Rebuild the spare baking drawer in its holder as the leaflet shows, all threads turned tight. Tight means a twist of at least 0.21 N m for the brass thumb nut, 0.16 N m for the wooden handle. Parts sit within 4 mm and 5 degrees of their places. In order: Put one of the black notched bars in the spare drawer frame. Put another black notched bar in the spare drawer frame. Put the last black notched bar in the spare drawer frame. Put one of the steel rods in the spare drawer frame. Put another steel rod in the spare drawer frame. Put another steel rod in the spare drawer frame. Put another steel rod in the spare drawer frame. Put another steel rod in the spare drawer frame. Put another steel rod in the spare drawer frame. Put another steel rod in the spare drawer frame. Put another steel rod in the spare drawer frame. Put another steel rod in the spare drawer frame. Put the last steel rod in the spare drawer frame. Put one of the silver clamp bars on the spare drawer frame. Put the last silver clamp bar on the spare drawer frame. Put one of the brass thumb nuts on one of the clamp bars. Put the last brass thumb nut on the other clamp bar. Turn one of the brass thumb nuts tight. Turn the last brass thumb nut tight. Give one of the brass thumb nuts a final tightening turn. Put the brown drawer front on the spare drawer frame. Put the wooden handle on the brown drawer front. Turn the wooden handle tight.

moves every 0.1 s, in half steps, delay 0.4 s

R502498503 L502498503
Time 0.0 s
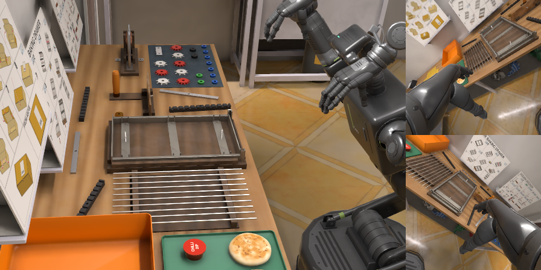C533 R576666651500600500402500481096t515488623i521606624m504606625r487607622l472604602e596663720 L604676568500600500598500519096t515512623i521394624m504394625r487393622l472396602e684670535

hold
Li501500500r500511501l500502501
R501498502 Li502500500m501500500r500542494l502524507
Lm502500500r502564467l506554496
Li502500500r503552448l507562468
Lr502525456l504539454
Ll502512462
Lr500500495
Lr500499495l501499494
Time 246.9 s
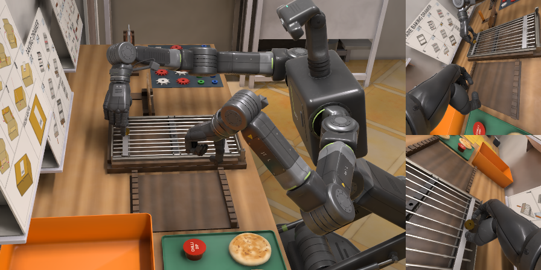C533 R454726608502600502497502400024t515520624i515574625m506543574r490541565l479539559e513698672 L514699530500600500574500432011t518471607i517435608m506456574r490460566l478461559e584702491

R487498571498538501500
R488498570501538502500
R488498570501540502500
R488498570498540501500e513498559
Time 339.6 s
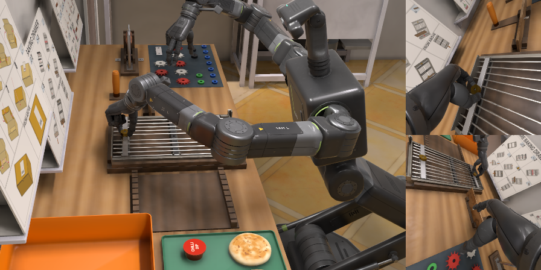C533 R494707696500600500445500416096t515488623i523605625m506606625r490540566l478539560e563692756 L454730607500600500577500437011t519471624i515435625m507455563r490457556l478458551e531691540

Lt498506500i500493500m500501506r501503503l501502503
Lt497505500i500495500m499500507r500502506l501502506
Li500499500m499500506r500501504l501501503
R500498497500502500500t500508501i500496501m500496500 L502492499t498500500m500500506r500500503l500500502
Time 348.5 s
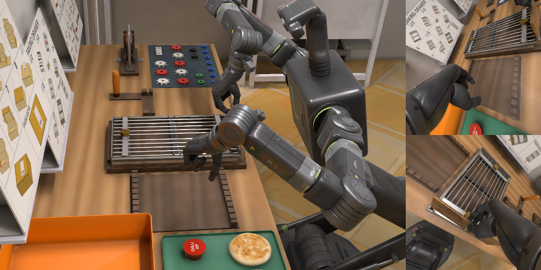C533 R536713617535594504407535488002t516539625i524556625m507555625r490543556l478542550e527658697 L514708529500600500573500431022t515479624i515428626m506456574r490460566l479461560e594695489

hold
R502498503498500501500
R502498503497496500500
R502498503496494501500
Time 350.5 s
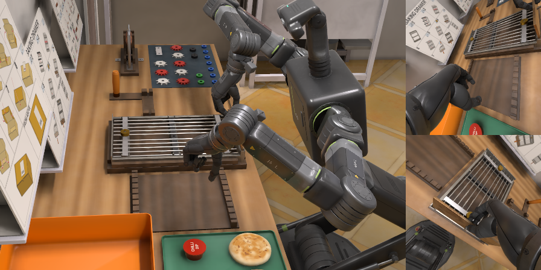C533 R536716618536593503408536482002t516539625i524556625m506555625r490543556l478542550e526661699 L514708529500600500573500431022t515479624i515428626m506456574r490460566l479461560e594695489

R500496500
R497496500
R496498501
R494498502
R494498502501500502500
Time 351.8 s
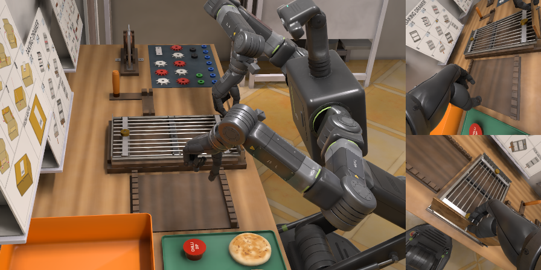C533 R535716617528596502406527481002t516539625i524556625m506555625r490543556l478542550e527659699 L514708529500600500573500431022t515479624i515428626m506456574r490460566l479461560e594695489

R512500503500500513500
R511504504500500510500
R508506504499500508500
R508506504498500507500
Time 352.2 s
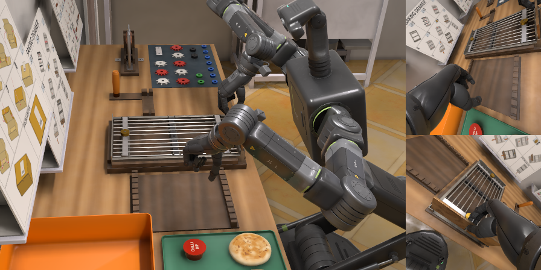C533 R538716618516599501403516481002t516539625i524556625m506555625r490543556l478542550e529655697 L514708529500600500573500431022t515479624i515428626m506456574r490460566l479461560e594695489

R507506502
R504506502
R502508503
R502508503
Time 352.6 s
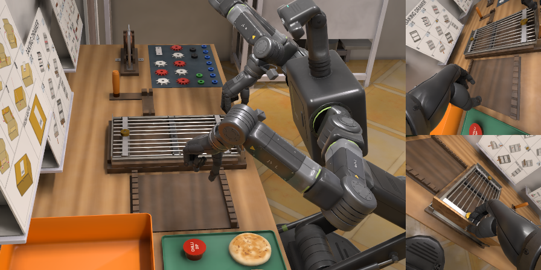C533 R539718618509600500402508481002t516539625i524556625m506555625r490543556l478542550e530653695 L514708529500600500573500431022t515479624i515428626m506456574r490460566l479461560e594695489

R502508503500502503500
R503508500
R504508502
R502508503
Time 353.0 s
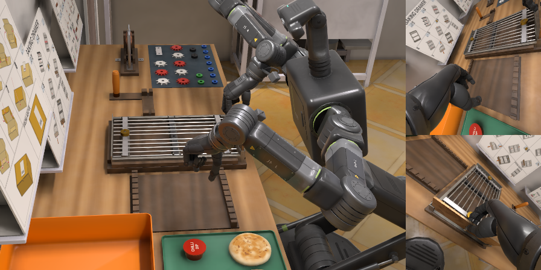C533 R540720618507600500402507481002t516539625i524556625m506555625r490543556l478542550e530653694 L514708529500600500573500431022t515479624i515428626m506456574r490460566l479461560e594695489

R502506503
R501506502t500511496i499495498m500494497
hold
hold
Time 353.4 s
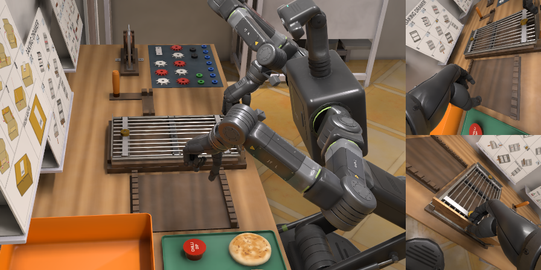C533 R540722618506600500402506482002t516539625i524556625m506555625r490543556l478542550e529654693 L514708529500600500573500431022t515479624i515428626m506456574r490460566l479461560e594695489

R502500503
hold
R501496502
hold
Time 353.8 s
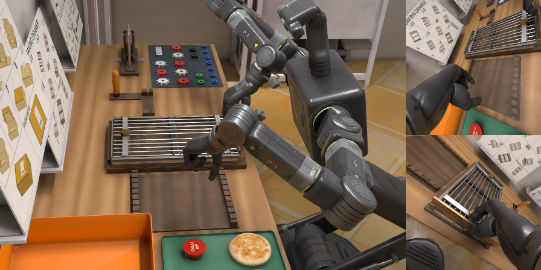C533 R540724618506600499402505481002t515538625i524556625m507554625r490543556l478542550e529654692 L514708529500600500573500431022t515479624i515428626m506456574r490460566l479461560e594695489

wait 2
R501498502t500510497i499496499m499495498
Rt500505499i500498500m500498499
Rt500499500i500501500m501500500
Rt500499500m500501500
Rt500498500i500502500m500502500
Rt500498500i500503500m500503500
Rt500496500i500504500m500504500
Rt500492499i500508500m500508500r500498504l500498504
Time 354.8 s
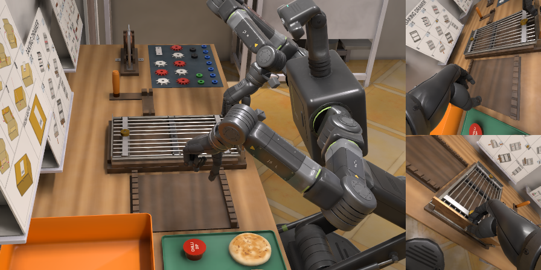C533 R540724618506600500402506482003t515537625i524556626m507555625r490543556l478542550e529654692 L514708529500600500573500431022t515479624i515428626m506456574r490460566l479461560e594695489

Ri500506500l500499503
Rm499505500r500498507l501498506
Rr500500504l501499502
Rr500500503l501498503
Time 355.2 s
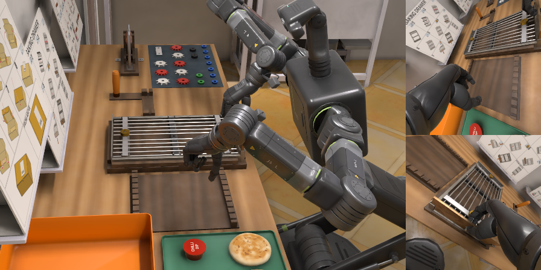C533 R540724618506600500402506482009t515535625i524559625m507558625r490543556l478542550e529654692 L514708529500600500573500431022t515479624i515428626m506456574r490460566l479461560e594695489

R502498503r500500502l501499503
R501482504r500500502
R496460505t500499500i500502500m500502500r500500502
R479448516500500503500t500493500i500507500m500508500r500500502
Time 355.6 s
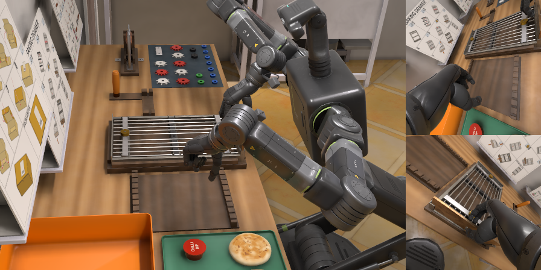C533 R540724618506600500402506482022t515528624i524565625m506565625r490541562l478540556e529654692 L514708529500600500573500431022t515479624i515428626m506456574r490460566l479461560e594695489

R459448532t500492500i500509500m500509500l500500501
R436462548t500493500r500499501
R421484559
R415496563501502502500
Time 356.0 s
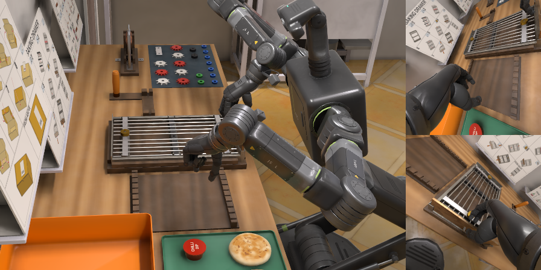C533 R539720618506600499402505482023t515528624i524565625m506565625r490541564l479539559e530653694 L514708529500600500573500431022t515479624i515428626m506456574r490460566l479461560e594695489

R412498563e514538573
R412498563500502503500
R411496564500502503500
R412498566500502503500
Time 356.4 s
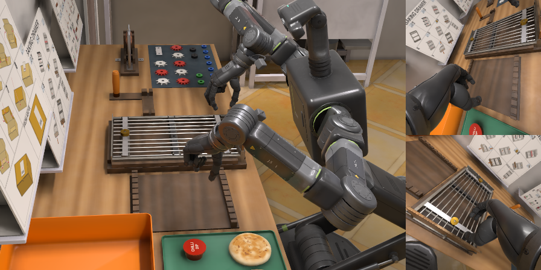C533 R527713626505600499402505482039t515520624i524574625m506574625r490540566l479538560e531658709 L514708529500600500573500431022t515479624i515428626m506456574r490460566l479461560e594695489

R411498564500502503500
R412498563500502503500
R411498564501502504500e513524530
R411498564
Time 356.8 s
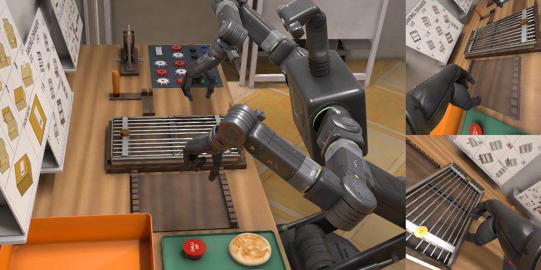C533 R508712639504600500402504483040t515519624i524574625m506574625r490540566l479539560e534667724 L514708529500600500573500431022t515479624i515428626m506456574r490460566l479461560e594695489

R412496563500502503500
R412498563
R412498563500502503500
R412498566501502504500e494512499
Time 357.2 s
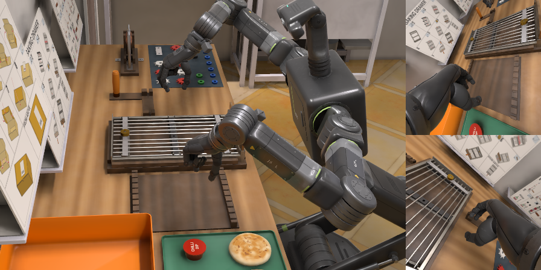C533 R488713652503600500401503484040t515519624i524574625m506574625r490540566l479539560e537674732 L514708529500600500573500431022t515479624i515428626m506456574r490460566l479461560e594695489

R412496566501502504500e492504493
R412496563500502503500
R411496562500502503500
R417498557
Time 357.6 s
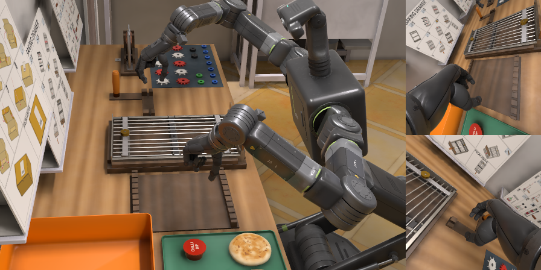C533 R469713665502600500401502485040t515519624i524574625m506574625r490540566l479539560e537678734 L514708529500600500573500431022t515479624i515428626m506456574r490460566l479461560e594695489

R426498552501502504500
R445500537
R467506523
R485508509
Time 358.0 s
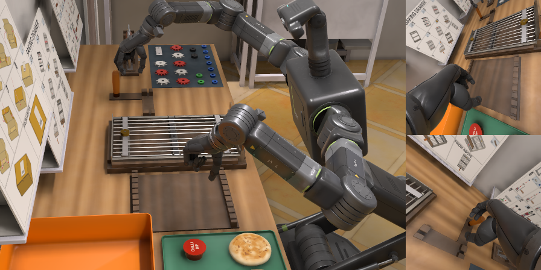C533 R450712678501600500401501486040t515519624i524574625m506574625r490540566l479539560e534680731 L514708529500600500573500431022t515479624i515428626m506456574r490460566l479461560e594695489

hold
hold
hold
hold
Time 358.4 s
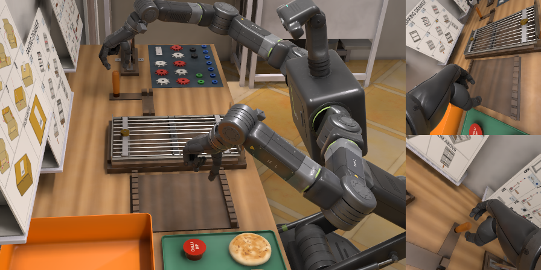C533 R438713686500600500401500487040t515519624i524574625m506574625r490540566l479539560e530682727 L514708529500600500573500431022t515479624i515428626m506456574r490460566l479461560e594695489

R504510502500502500500
R504524502499502498500
R502532503
R501528502
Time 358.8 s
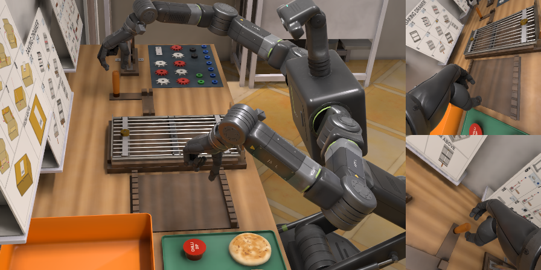C533 R437714687499600500401499487040t515519624i524574625m506574625r490540566l479539560e529682727 L514708529500600500573500431022t515479624i515428626m506456574r490460566l479461560e594695489

R503526500e500506503
R503524500
R501514502
hold
